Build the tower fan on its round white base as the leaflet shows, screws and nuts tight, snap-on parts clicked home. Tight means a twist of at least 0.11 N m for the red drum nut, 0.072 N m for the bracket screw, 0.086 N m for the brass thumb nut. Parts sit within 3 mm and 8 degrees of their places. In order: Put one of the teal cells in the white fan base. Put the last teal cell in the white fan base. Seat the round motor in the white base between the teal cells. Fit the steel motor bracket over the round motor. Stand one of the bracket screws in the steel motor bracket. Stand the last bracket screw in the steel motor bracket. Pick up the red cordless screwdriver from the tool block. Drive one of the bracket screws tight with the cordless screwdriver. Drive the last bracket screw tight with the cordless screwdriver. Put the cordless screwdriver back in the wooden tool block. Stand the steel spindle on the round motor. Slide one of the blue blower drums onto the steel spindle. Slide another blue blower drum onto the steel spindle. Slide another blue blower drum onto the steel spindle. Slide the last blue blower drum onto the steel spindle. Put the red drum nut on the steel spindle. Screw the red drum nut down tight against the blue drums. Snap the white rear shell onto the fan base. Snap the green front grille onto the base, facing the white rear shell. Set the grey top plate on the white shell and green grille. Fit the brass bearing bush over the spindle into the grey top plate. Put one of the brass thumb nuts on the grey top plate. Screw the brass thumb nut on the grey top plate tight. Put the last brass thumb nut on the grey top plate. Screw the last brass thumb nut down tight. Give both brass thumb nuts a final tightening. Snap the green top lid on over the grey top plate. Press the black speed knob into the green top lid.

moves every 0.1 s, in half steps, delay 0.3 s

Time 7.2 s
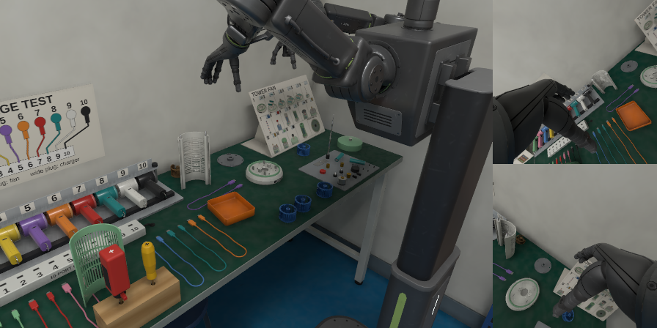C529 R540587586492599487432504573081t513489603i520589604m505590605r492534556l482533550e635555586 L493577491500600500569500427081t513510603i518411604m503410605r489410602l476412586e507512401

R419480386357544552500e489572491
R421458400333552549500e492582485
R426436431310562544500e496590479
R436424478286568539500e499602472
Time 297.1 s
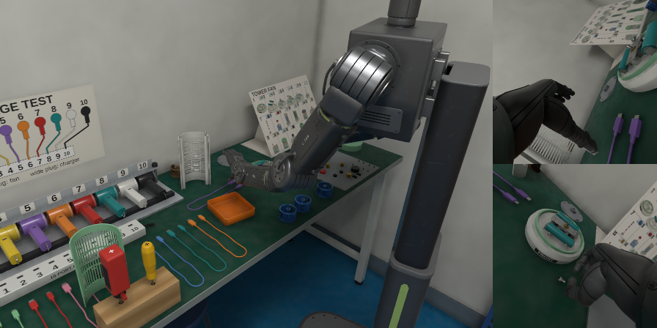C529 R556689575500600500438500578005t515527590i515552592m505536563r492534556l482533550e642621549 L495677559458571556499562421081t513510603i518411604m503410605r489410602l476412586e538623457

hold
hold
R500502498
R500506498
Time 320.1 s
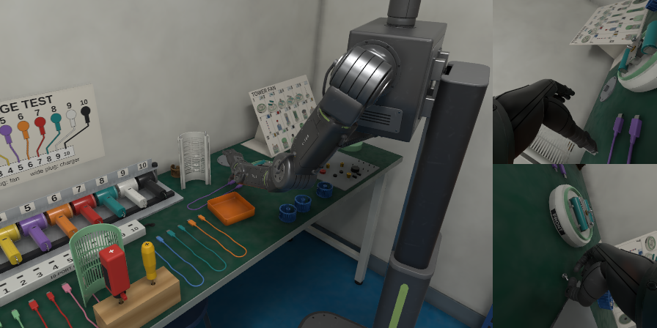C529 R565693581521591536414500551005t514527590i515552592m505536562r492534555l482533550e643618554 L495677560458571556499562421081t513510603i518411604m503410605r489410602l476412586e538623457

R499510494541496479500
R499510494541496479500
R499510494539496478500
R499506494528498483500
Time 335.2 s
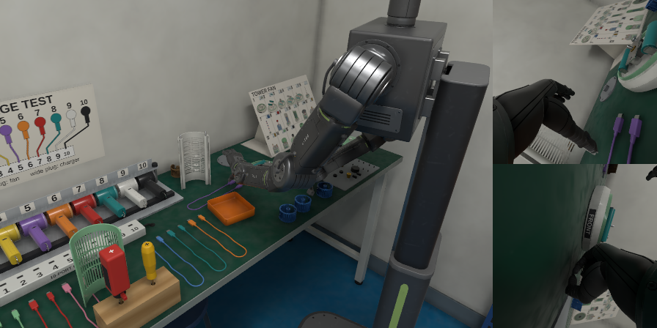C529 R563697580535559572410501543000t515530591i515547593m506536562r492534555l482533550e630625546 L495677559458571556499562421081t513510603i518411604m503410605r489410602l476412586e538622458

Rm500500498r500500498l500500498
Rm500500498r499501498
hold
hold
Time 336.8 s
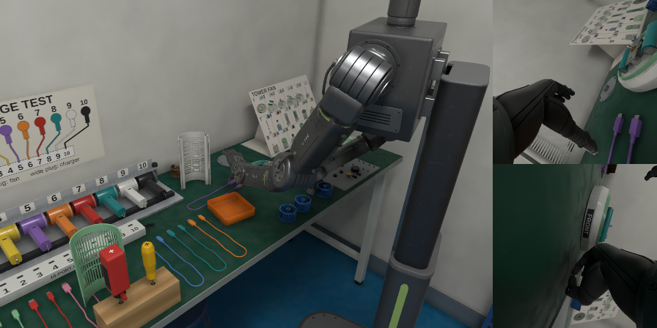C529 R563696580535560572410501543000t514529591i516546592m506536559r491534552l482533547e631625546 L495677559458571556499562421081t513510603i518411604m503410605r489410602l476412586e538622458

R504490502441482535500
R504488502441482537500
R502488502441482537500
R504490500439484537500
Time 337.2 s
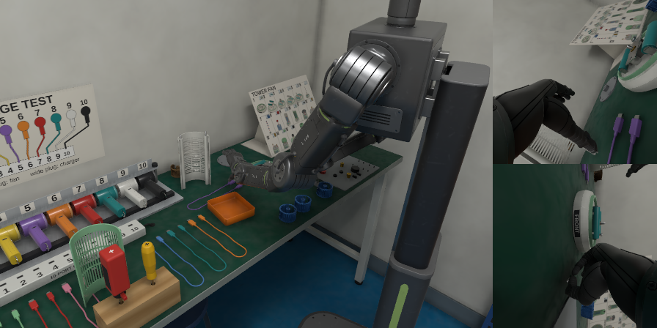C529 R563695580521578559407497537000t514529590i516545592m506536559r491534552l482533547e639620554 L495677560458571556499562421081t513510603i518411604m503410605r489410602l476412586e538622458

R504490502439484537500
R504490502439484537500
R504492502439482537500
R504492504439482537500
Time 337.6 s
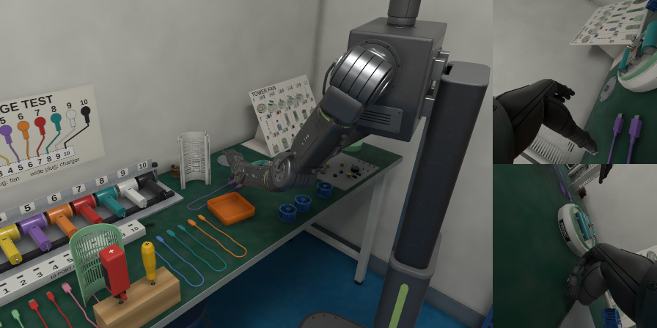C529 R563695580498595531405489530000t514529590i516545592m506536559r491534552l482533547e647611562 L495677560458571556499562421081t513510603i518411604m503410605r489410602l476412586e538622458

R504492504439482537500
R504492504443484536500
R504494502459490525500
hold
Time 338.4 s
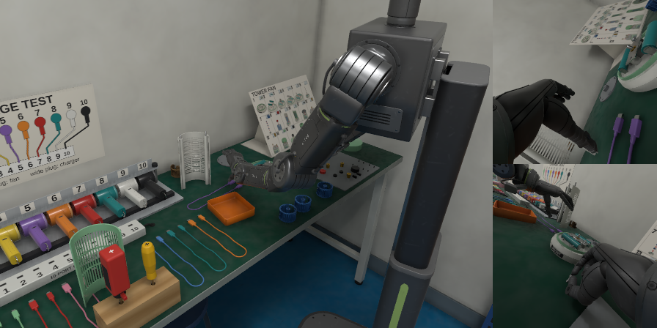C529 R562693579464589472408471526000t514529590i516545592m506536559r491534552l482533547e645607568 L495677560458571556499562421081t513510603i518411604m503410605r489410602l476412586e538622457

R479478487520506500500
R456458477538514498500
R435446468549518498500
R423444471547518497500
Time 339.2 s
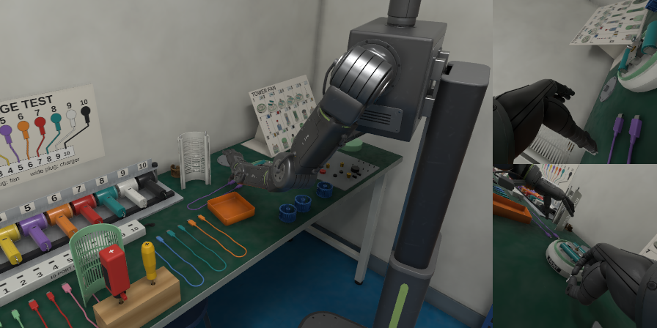C529 R554687576463593493410466526000t514529590i516545592m506536559r491534552l482533547e649610563 L495677559458571556499562421081t513510603i518411604m503410605r489410602l476412586e538622457

R399484500
R416494510
R442504515
R462510514
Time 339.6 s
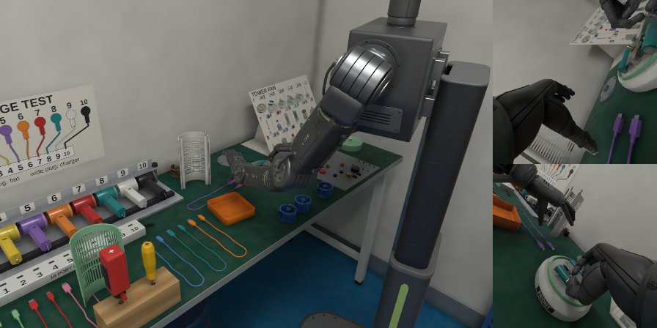C529 R536682574463593501411464528000t514529590i516545592m506536559r491534552l482533547e638613564 L495677560458571556499562421081t513510603i518411604m503410605r489410602l476412586e538622458

R481508508
hold
hold
hold
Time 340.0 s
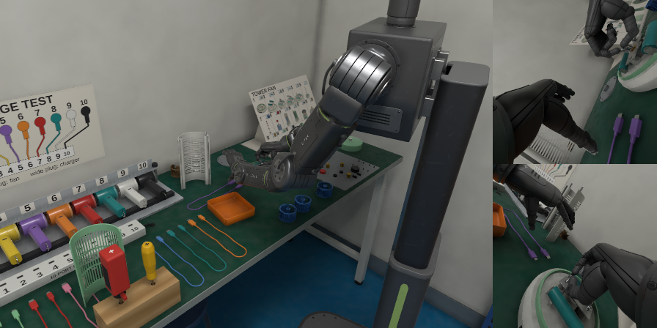C529 R524682577463593501411464528000t514529590i516545592m506536559r491534552l482533547e627615567 L495677560458571556499562421081t513510603i518411604m503410605r489410602l476412586e538622457

hold
R500500498508500503500
R500504498511500505500
R500504498511500505500
R502504498
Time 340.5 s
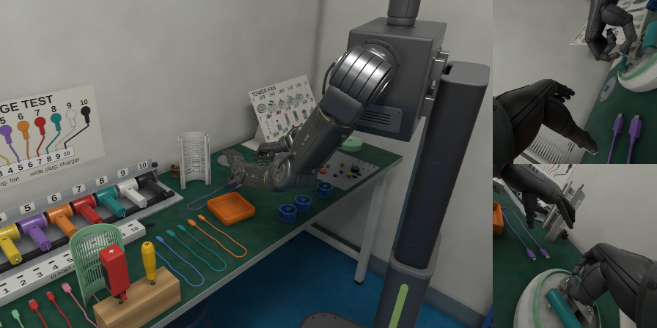C529 R523682577463593501411464528000t514529590i516545592m506536559r491534552l482533547e626615567 L495677560458571556499562421081t513510603i518411604m503410605r489410602l476412586e538622457

hold
hold
hold
R500498498
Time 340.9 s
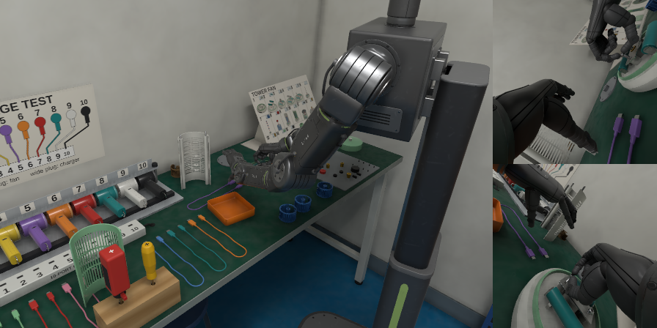C529 R523683577461592506412461526000t514529590i516545592m506536559r491534552l482533547e627618563 L495677560458571556499562421081t513510603i518411604m503410605r489410602l476412586e538622457

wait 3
R500500498
R500502498
hold
R500502496
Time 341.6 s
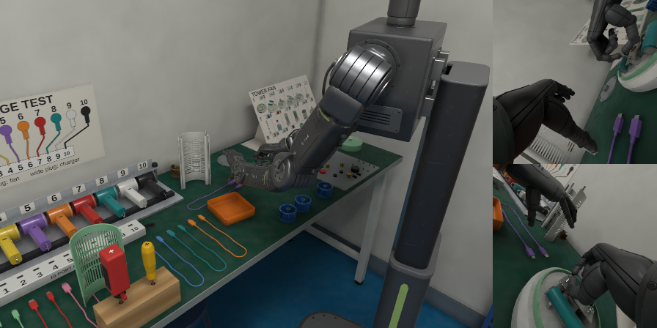C529 R523683578461592507412460526000t514529590i516545592m506536559r491534552l482533547e627618562 L495677560458571556499562421081t513510603i518411604m503410605r489410602l476412586e538622457

R500502496
R500504496
hold
R502504498
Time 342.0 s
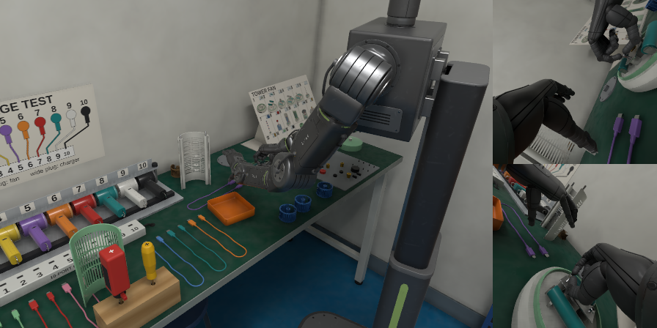C529 R523684577461592507412460526000t514529590i516545592m506536559r491534552l482533547e627618562 L495677560458571556499562421081t513510603i518411604m503410605r489410602l476412586e538622457

hold
R502502498
hold
hold
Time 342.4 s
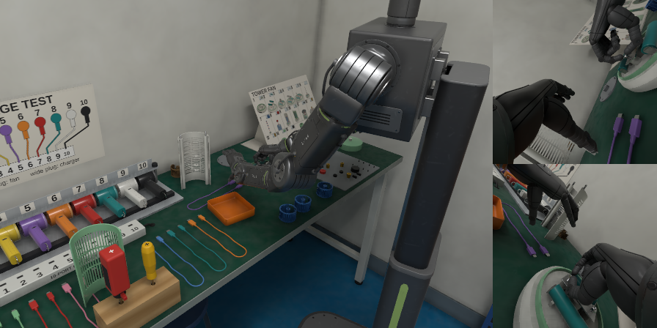C529 R523685577461592507412460526000t514529590i516545592m506536559r491534552l482533547e626619561 L495677560458571556499562421081t513510603i518411604m503410605r489410602l476412586e538622457

hold
Rt500501500i500499500
R500498498t500499500i500501500
Rt500498500
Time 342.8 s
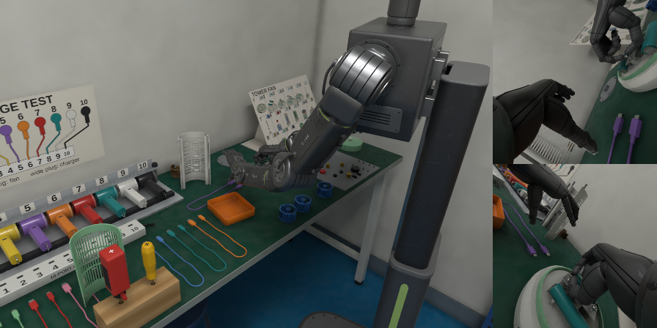C529 R523685577461592507412460526000t514529590i516545592m506536559r491534552l482533547e626619561 L495677560458571556499562421081t513510603i518411604m503410605r489410602l476412586e538622457

Rt500497500i500502500
Rt500496500i500503500
Rt500495501i499504500
Rt500494501
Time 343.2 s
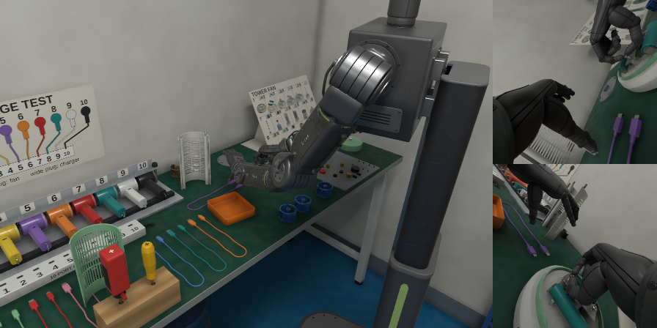C529 R523685578461592506412461526000t514529590i516546592m506536559r491534552l482533547e626619561 L495677560458571556499562421081t513510603i518411604m503410605r489410602l476412586e538622457

Rt500494501
Rt500493501
hold
R504500496t500492502
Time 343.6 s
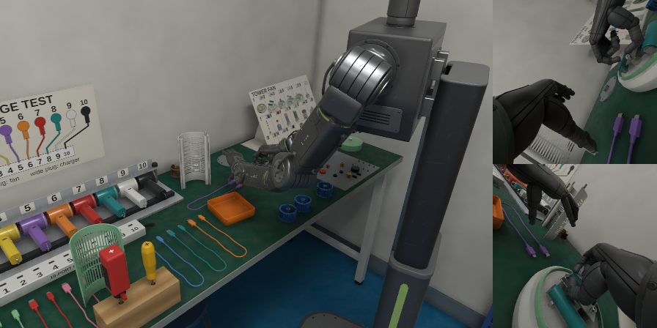C529 R523685578461592506412460526003t514527589i515550592m506536559r491534552l482533547e626619561 L495677560458571556499562421081t513510603i518411604m503410605r489410602l476412586e538622457

R504500496t500492502
R504498496
R504498496t500492501
R504494496t500492501
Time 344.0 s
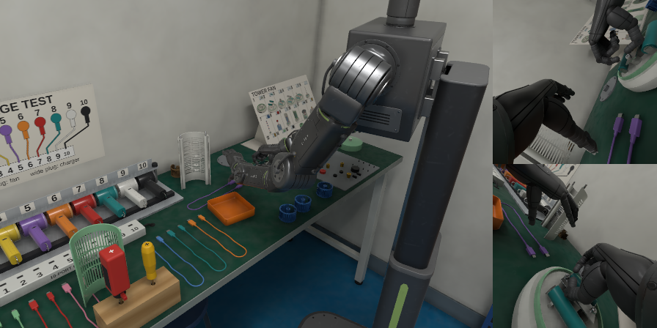C529 R523685578461592506412461526004t514527589i515550592m506536559r491534552l482533547e626618562 L495677560458571556499562421081t513510603i518411604m503410605r489410602l476412586e538622457

R504490496t500492501
R502482498
R500474498
R500468498t501503500i500502500m500500501r500500501l500500501
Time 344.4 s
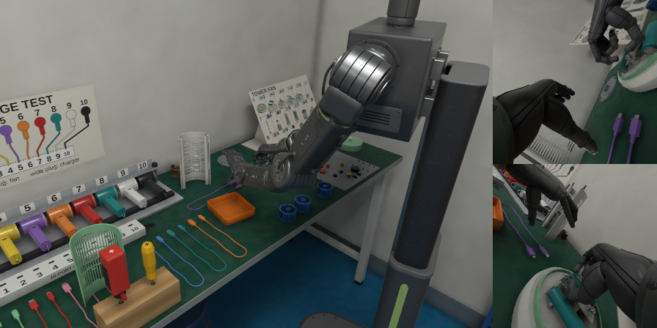C529 R523684577461592506412461526007t514523589i515550592m506536559r491534552l482533547e626618562 L495677560458571556499562421081t513510603i518411604m503410605r489410602l476412586e538622457

R500466498t501507500m500500502r500500502
R500474498t500508499l500500501
Rm500500502r500500502l500500501
Rt500502500l500500501
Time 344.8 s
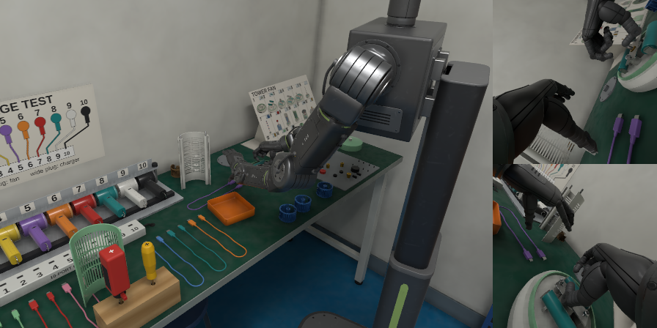C529 R523680578461592507412461526011t515520590i515551592m506536559r491534552l482533548e628617564 L495677560458571556499562421081t513510603i518411604m503410605r489410602l476412586e538622457

Rt500501501
Rm500500501l501500501
Rr500499501
R501500494506498497500t500499500i500502500
R501502492517494490500
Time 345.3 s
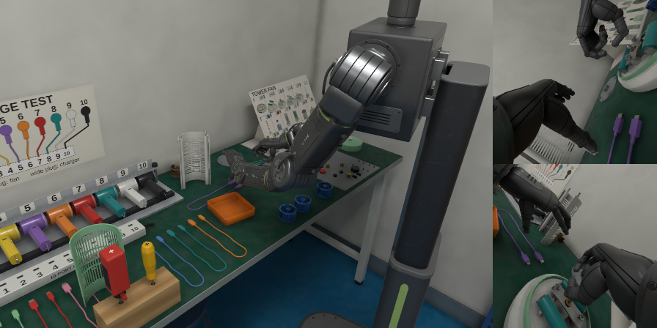C529 R523678578461592507412460526005t515526591i515552592m506536562r491534555l482533550e629615566 L495677560458571556499562421081t513510603i518411604m503410605r489410602l476412586e538622457

R499504488528492483500
R500506486535490480500
R498508484539490478500
R498508486539490478500
R500510484539490478500e473500505
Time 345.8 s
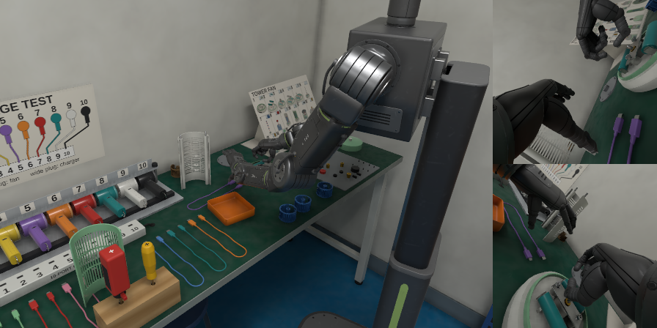C529 R523678577464593512410463521007t515526591i515554592m506536562r491533556l482533550e628615566 L495677560458571556499562421081t513510603i518411604m503410605r489410602l476412586e538622457

R498508484539490478500
R500508484539490478500
R498508486539490478500
R500508486539488478500
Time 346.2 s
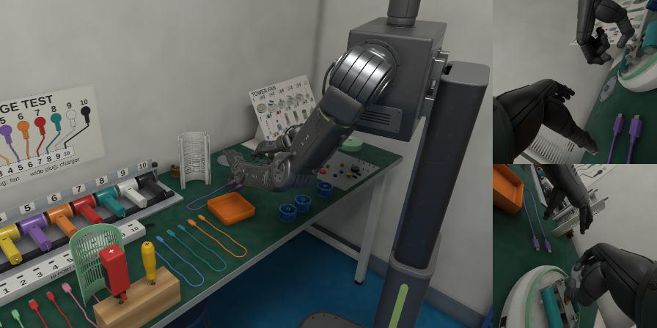C529 R523680575476591533404472507007t515525591i515554592m506536562r491533556l482533550e625615567 L495677560458571556499562421081t513510603i518411604m503410605r489410602l476412586e538622457

R500510484539488478500
R499510488532492482500
R501510494
R500508500511498493500
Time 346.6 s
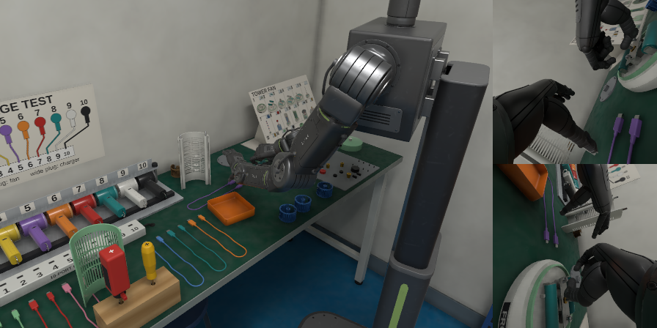C529 R523681574484584551402483496007t515525591i515554592m506536562r491533556l482533550e620616567 L495677560458571556499562421081t513510603i518411604m503410605r489410602l476412586e538622457

R502508504
hold
hold
hold
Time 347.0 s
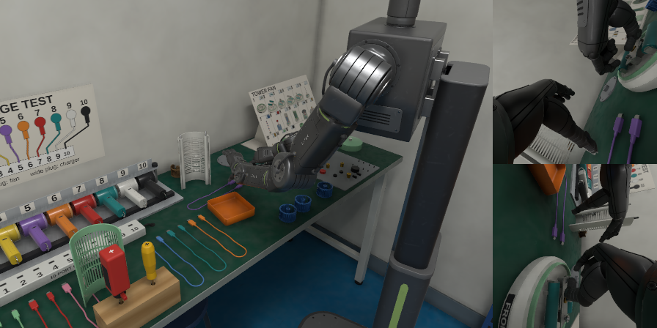C529 R523683574488579560401491492007t515525591i515554592m506536562r491533556l482533550e618617565 L495677559458571556499562421081t513510603i518411604m503410605r489410602l476412586e538622457

hold
R502502502
R502504504500500502500
R501506506
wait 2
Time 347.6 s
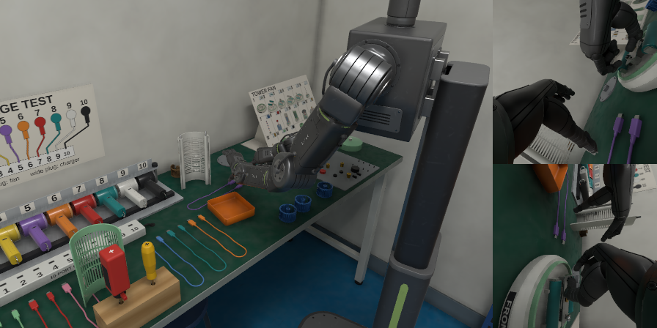C529 R523684574488579560401491492007t515525591i515554592m506536562r491533556l482533550e617617565 L495677560458571556499562421081t513510603i518411604m503410605r489410602l476412586e538622457

hold
hold
Rt500505500i500494500
hold
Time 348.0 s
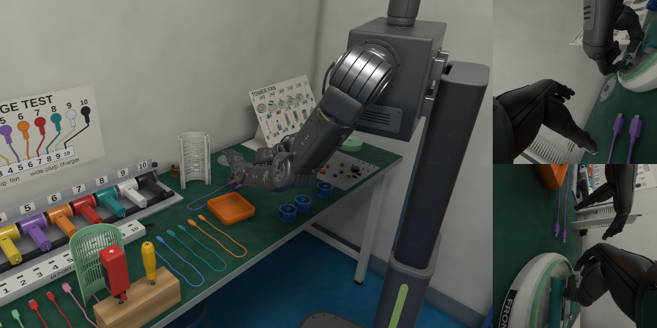C529 R523685575487579560401490492007t515525591i515554592m506536562r491533556l482533550e617617565 L495677560458571556499562421081t513510603i518411604m503410605r489410602l476412586e538622457

Ri501494500
Rt500502500i501494500
Rt500502500i501494499
Rt500498500i500499499
Rt500501498i500498497m500500499r500501499l500500499
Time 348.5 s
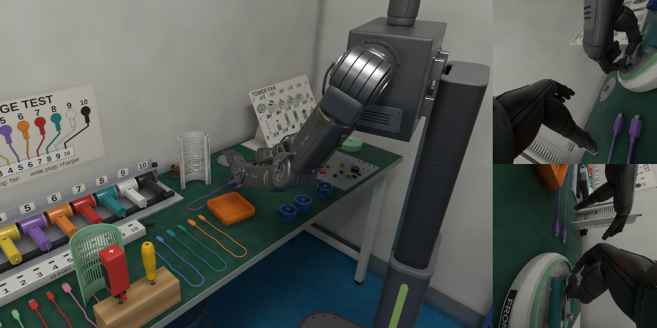C529 R523685575487579560401490492000t515530591i516548592m506536562r491533556l482533550e617617565 L495677560458571556499562421081t513510603i518411604m503410605r489410602l476412586e538622457

Ri500498498m500500498r500500498l500500498
Rt500503499i500497499m500500497r500500497
Rl500500498
Rt500504501i500498501m499500502r500500502l500500502
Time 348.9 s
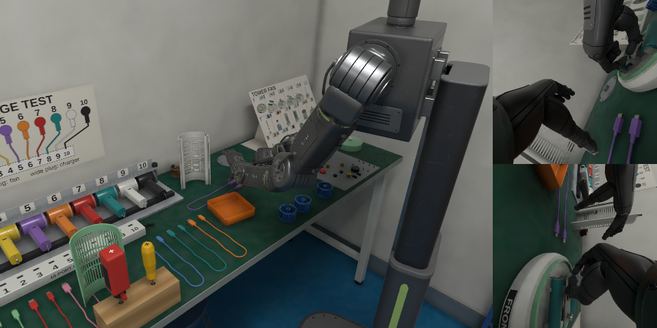C529 R523685575487579560401490492000t515530590i516545591m506536562r491534555l482533550e617617565 L495677560458571556499562421081t513510603i518411604m503410605r489410602l476412586e538622457

Rt500504501
hold
Rt500501499i500498499
R500496496t501502498i501496498m500501499r500500498l500500499
R501492494m500500498l501500498
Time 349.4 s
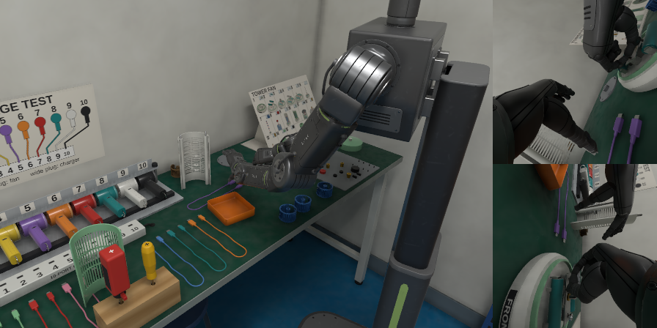C529 R523685575487579560401490492000t514533591i516543592m505536561r492533555l482533550e617617565 L495677560458571556499562421081t513510603i518411604m503410605r489410602l476412586e538622457

R499488490m500500498r500500498
R499484488494502499500t500502499m500500498r500501498l501500498
R499480492478510499500
R500478498462516498500m500500498r500501498l500501499
R502478502450520496500
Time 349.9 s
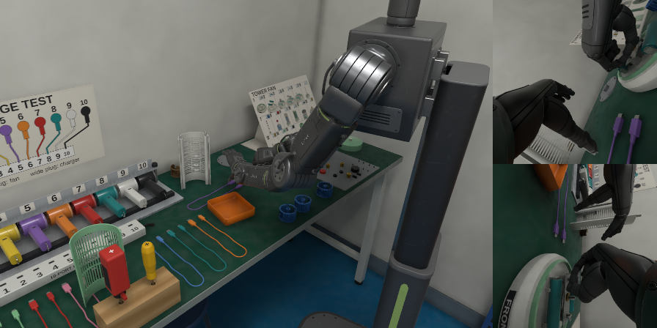C529 R523684575487579560401490492000t515533590i516542592m505536560r492533554l482533549e618617565 L495677560458571556499562421081t513510603i518411604m503410605r489410602l476412586e538622457

R502478504444522495500
R501476506442524497500
R502476504440524497500i500498499
R502476504440524495500t500502499
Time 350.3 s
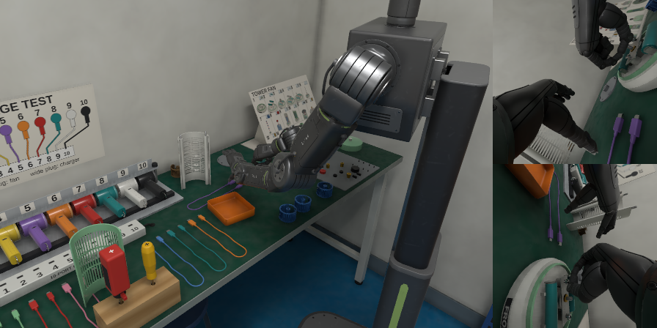C529 R523682574492588547400491501000t514533590i516542592m505536558r492535552l482534547e618615568 L495677559458571556499562421081t513510603i518411604m503410605r489410602l476412586e538622457

R502478504446522496500
R500482502464516498500
R500490500
hold
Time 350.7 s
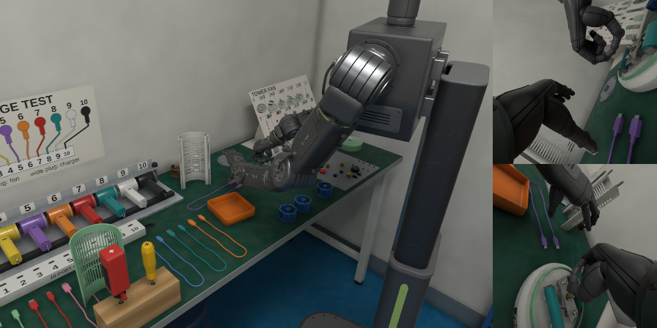C529 R524679574498599516401496516000t514533590i516542592m505536558r492535552l482534547e618610573 L495677560458571556499562421081t513510603i518411604m503410605r489410602l476412586e538622457

Ri501499499
hold
Rt500501499 L500498496t500499500i500501500m500501500r500501500l500501500
L488488468498496498500t500494501i500506501m500507500r500507500l500505503
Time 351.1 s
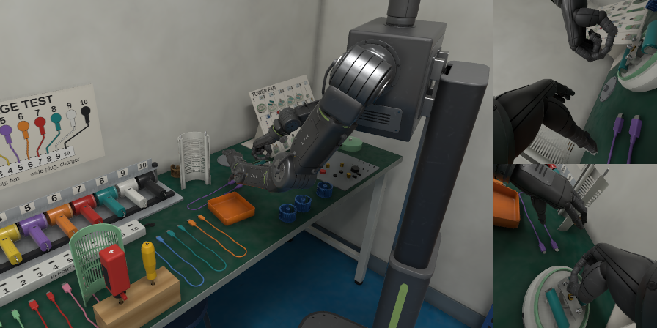C529 R524677574500600501403500523000t514533590i516542592m505536558r492535552l482534547e617608576 L495677560458571556499562421081t513510603i518411604m503410605r489410602l476412586e538622457

L472476426495492491500t500490501i500507501m500511500r500511500l500507504
R500498496500500500500 L461466391491490487500i500507501m500505500r500505500
Rt501502499 L457458372490488485500i500505500m500504500r500504500l500502501
Ri500498499 L455456366490488485500t500494501i500504500l500501501
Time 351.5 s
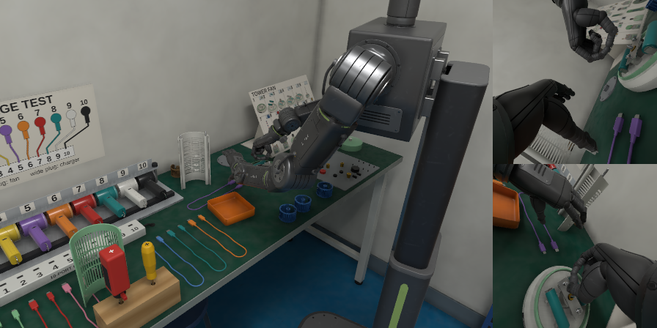C529 R524677574500600501403500524000t514533590i517543592m505536558r492535552l482534547e617608576 L494676559458572556500561421081t513508604i518414605m503413605r490412602l476414587e538623456

L455456366488488484500t500499500i500499500m500501500r500501500
L453456366488488484500t500501500i500499500m500501500r500501500e459472372
L453456368488488484500i500500499e460464378
L451458365488488484500i500501500e461454383
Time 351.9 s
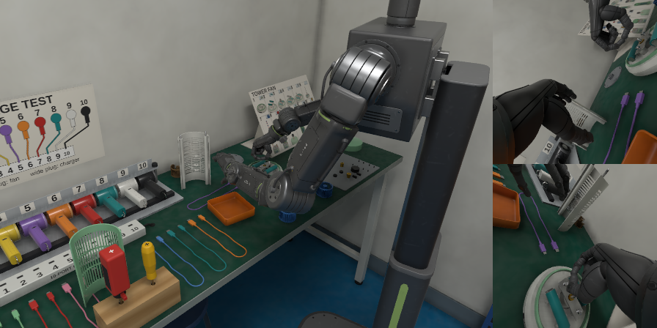C529 R524677574500600501403500524000t515533590i517543592m505536558r492535552l482534547e617608576 L487671540460578549509557418066t513499605i518422605m503420605r490420602l476419589e532625434

L451458365490488485500e459444386
L449456365490486485500e459432390
L451456365488486484500e460422395
L451458365488486484500
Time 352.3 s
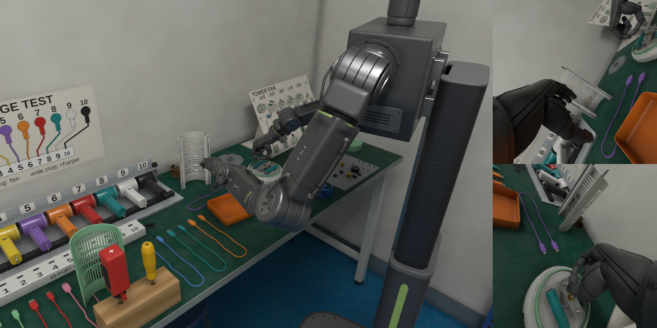C529 R524677574500600500403500524000t515533590i517542591m505536558r492535552l482534547e617608576 L481665521464583542519550416066t513500605i518421605m503421605r490421602l476420590e526620413

L451458365488488484500
L449458367488488484500
L447456367488486484500
L449456367488486484500
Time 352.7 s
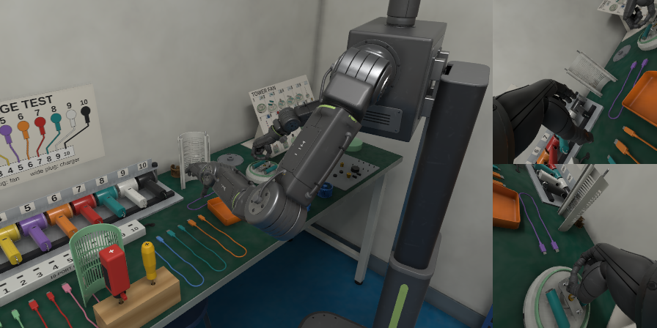C529 R524677574500600501403500524000t515533590i517542591m505536558r492535552l482534547e617608576 L472658496469589533530542414066t513500605i518421605m503421605r490421602l476420590e520609396

L449456365488486484500
L449456367488486484500
L449456365488486484500
L449456365488486484500
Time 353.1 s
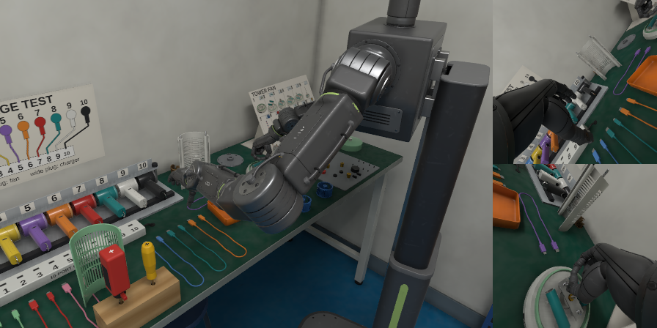C529 R524677574500600501403500524000t515533590i517542591m505536558r492535552l482534547e617608576 L464652477474593525538534414066t513500605i518421605m503421605r490421602l476420590e515591382

L450456363488486484500
L451456365488486484500
L453456368490486485500
L453454370490486485500
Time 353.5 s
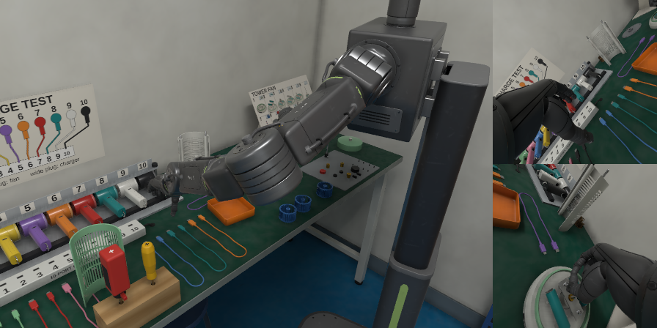C529 R524677574500600501403500524000t515533590i517542591m505536558r492535552l482534547e617608576 L455645453482597516548523415066t513500605i518421605m503421605r490421602l476420590e512571374

L451454369490488485500
L451456369490488485500
L453458372490488485500
L461480391489488487500
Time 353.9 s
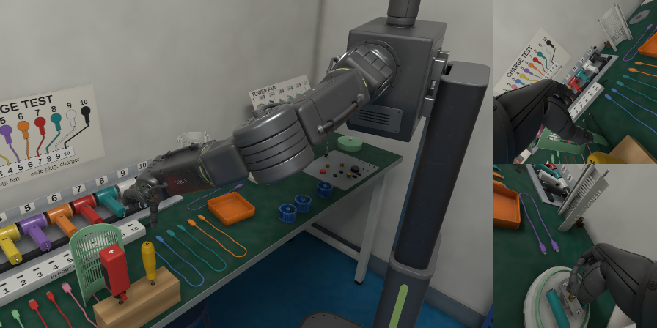C529 R524677574500600501403500524000t515533590i517542591m505536558r492535552l482534547e617608576 L448639433488599509555514418066t513500605i518421605m503421605r490421602l476420590e515560369

L473512420
L487528454495494495500
L497522477
L501510492
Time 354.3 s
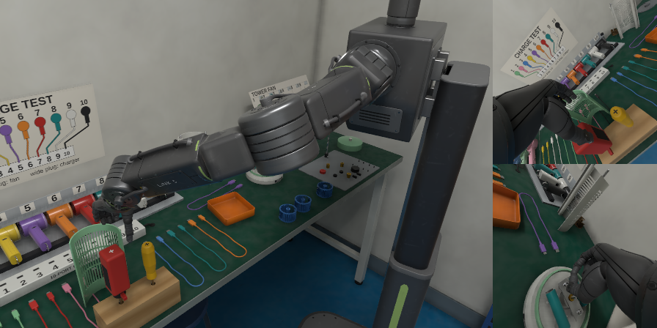C529 R524677574500600501403500524000t515533590i517542591m505536558r492535552l482534547e617608576 L439632410497600502562503422066t513500605i518421605m503421605r490421602l476420590e516557368

L502502498498500500500
hold
hold
hold
